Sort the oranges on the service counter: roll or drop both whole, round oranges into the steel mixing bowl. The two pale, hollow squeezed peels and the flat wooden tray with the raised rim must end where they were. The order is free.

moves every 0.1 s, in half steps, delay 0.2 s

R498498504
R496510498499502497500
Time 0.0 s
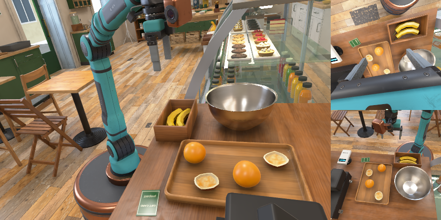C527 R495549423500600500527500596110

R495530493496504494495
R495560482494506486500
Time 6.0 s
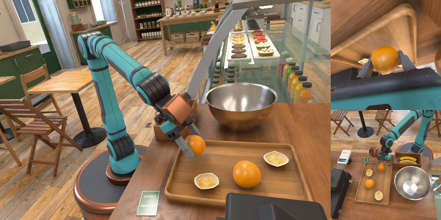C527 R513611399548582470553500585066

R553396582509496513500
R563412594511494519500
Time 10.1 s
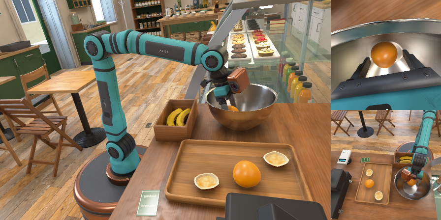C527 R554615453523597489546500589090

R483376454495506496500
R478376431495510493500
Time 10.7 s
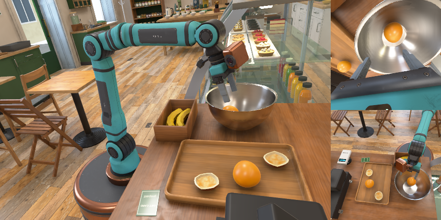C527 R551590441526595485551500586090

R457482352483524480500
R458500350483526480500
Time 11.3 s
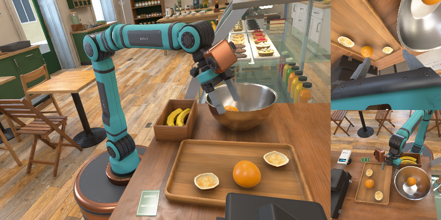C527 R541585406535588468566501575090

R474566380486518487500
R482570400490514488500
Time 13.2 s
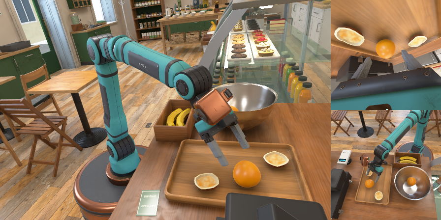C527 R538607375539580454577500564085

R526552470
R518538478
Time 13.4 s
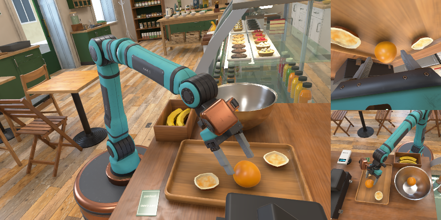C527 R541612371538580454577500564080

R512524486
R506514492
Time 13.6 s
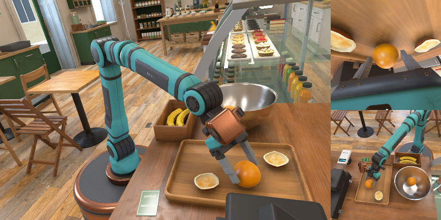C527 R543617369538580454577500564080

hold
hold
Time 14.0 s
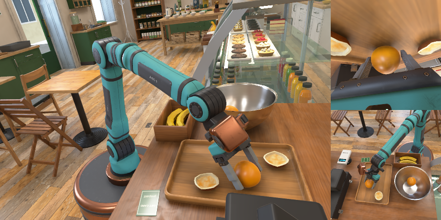C527 R544620367538580454577500564080

R499496502500500500495
hold
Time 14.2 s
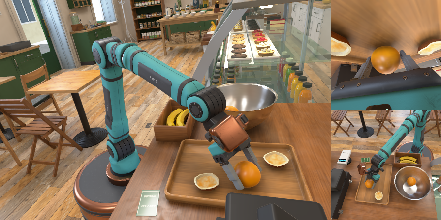C527 R544620367538580454577500564075

R499498502500500500495
hold
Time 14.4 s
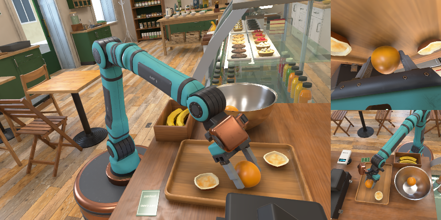C527 R544620367538580454577500564071

hold
R499498502500500500495
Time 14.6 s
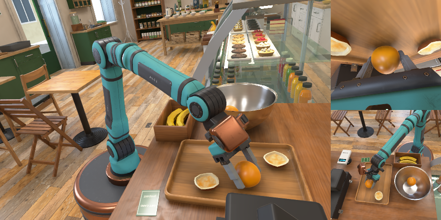C527 R544620367538580454577500564069

hold
R499498502500500500505
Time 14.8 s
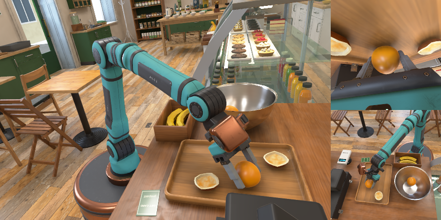C527 R544620367538580454577500564068

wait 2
R497480505
R499460511
R502430523
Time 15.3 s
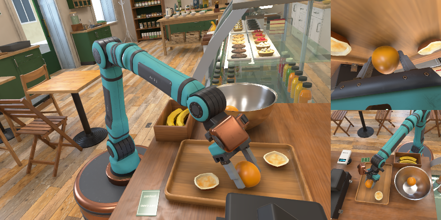C527 R544620367538580454577500564067

R506408538
R513394560500496500500
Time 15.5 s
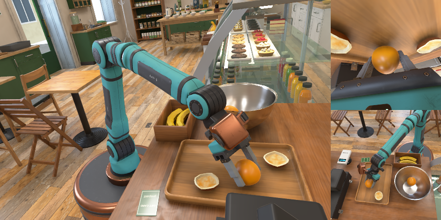C527 R544617367538580454577500564067

R520390577501492503500
R528392592503488504500
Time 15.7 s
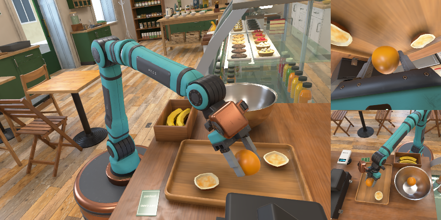C527 R545610370538580454577500564067

R534398604505484507500
R539410611507480508500
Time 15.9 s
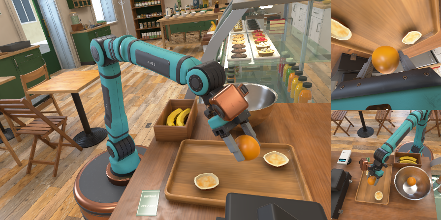C527 R546601376538581455575501566067

R542418619509476509500
R546430625509474509500
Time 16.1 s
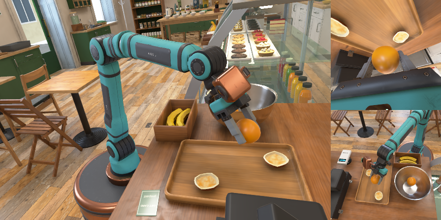C527 R549594384539582458573501569067

R547442630509472509500
R549456636509472509500
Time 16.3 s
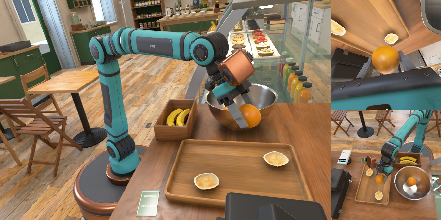C527 R553588394539584462568502573067

R550470638509474509500
R552490639509476509500
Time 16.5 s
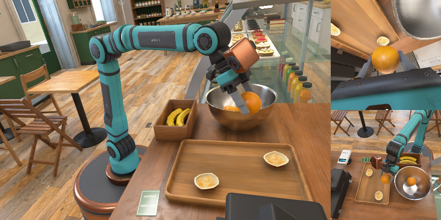C527 R557583404539586467562502578067

R551512637509476509500
R546534623507480508500
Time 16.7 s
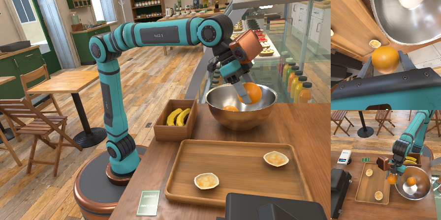C527 R561581414539587471557502582067

R540550604506482505500
R528556579505488504500
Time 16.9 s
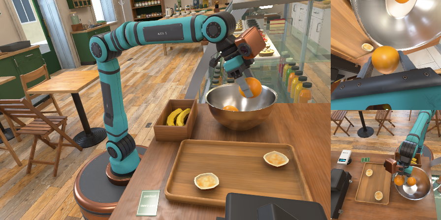C527 R565582425539589476551501586067

R521554557
R510536534
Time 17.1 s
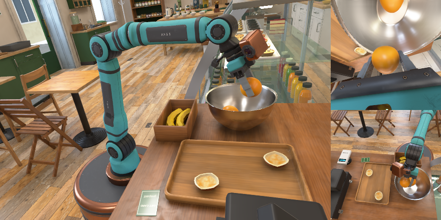C527 R568586433538590479547501588067

R505518518
hold
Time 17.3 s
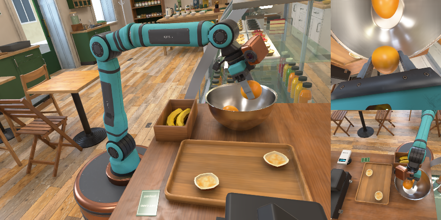C527 R570591437538590480546501589067

hold
hold
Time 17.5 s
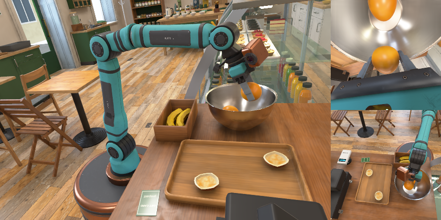C527 R570592439538590480545501589067

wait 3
R497496501
hold
hold
R499514506
R504534511500502500500
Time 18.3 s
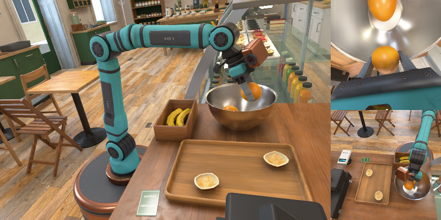C527 R570593439538590480545500589067

R507560517
R508574520502502501500
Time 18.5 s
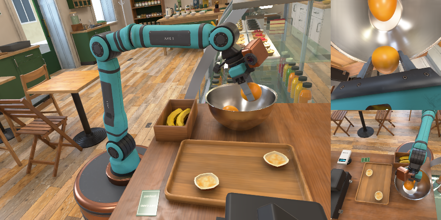C527 R570593439538590480545500589067

R507582521
R506580519
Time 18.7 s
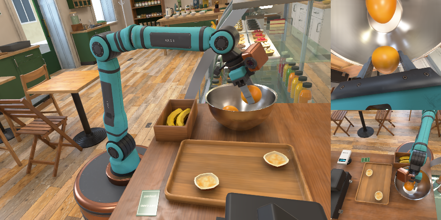C527 R571597440538590480546500589067

R505570516
R504558511
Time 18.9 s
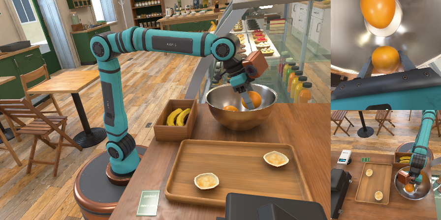C527 R571604441537591480546500589067

R501542507
R500530504500500500524
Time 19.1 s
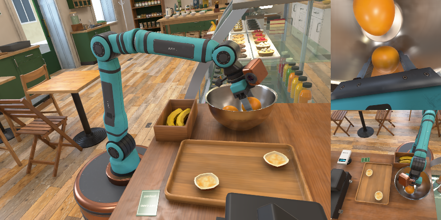C527 R572610442537591481546500589067

hold
R499508502
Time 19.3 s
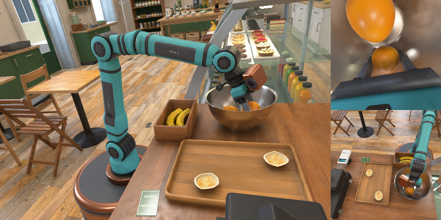C527 R573614443537591481546500589067

hold
hold
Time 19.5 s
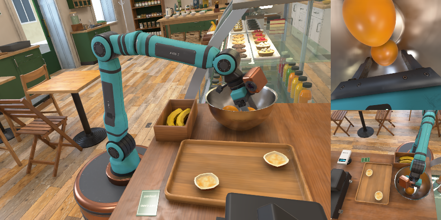C527 R573616443537591481546500589091

hold
hold
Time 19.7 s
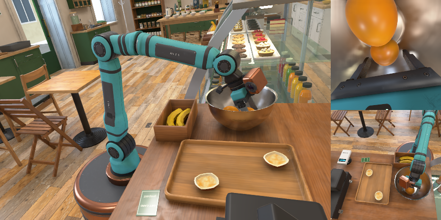C527 R573617443537591481546500589091

R496476505
R491452505
R481420511
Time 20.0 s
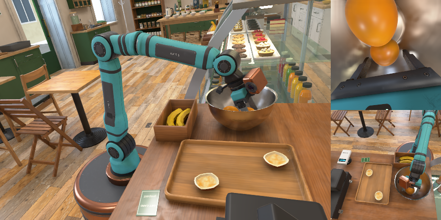C527 R573617443537591481546500589091

R470400516
R455388524499500497500
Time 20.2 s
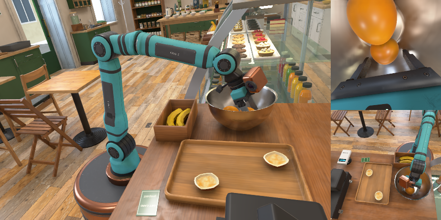C527 R572615443537591481546500589091

R442382532498500495508
R431384535495500491500
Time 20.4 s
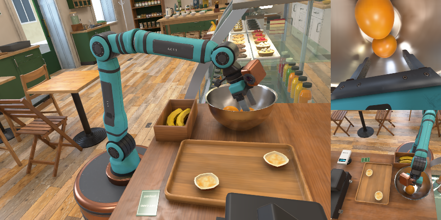C527 R571608444537591481546500589091

R425386539495500488507
R419392543491500487500
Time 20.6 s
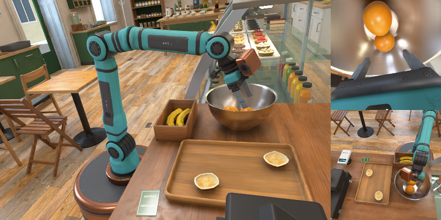C527 R567599446538590480546500589099

R417398546492500485505
R418410544492500485500
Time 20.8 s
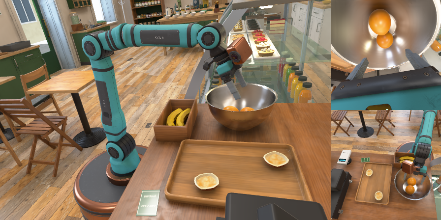C527 R561590449541589479546500589106

R423424543493500488500
R434446534495500491500
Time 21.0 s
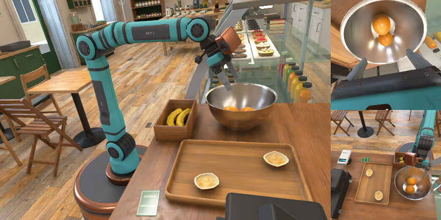C527 R555581452544587477546500589110

R446462529496500494500
R464476518
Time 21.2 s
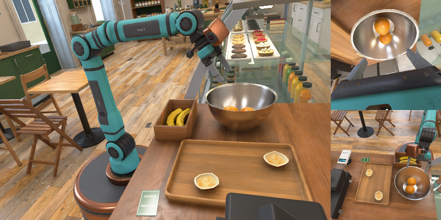C527 R548575456548584475546500589110

hold
hold
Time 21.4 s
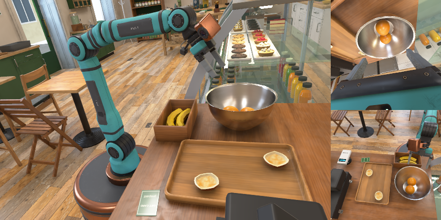C527 R544571458549583474546500589110

hold
hold
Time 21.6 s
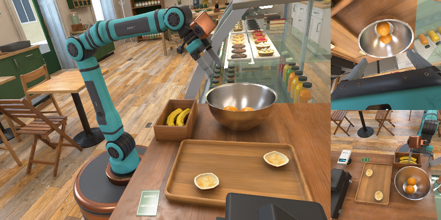C527 R541570459550582474546500589110

hold
hold
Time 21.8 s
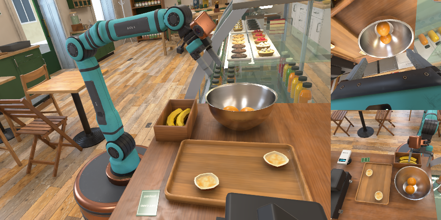C527 R541570459550583474546500589110

hold
hold
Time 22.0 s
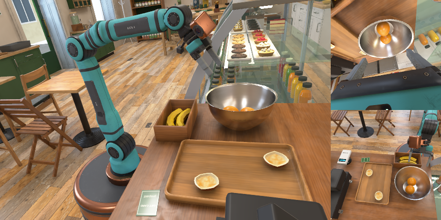C527 R541570459550583474546500589110

hold
hold
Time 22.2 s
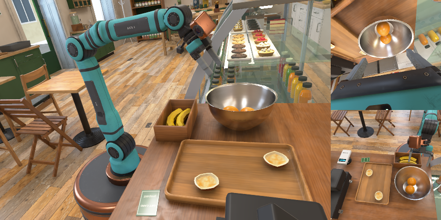C527 R541570459550583474546500589110

hold
hold
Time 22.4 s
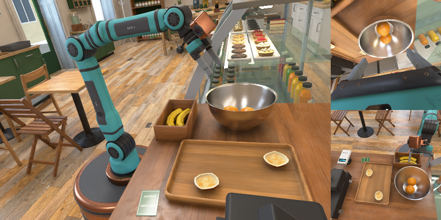C527 R541570459550583474546500589110

done
